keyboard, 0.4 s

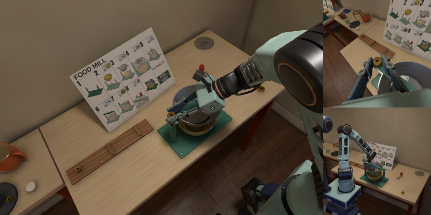R -10 631 409, -77 64 -1, -2 -1 100, 28. Base. Camera 850, -7 82 57, 100 8 0

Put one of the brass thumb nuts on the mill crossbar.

> f9 x28
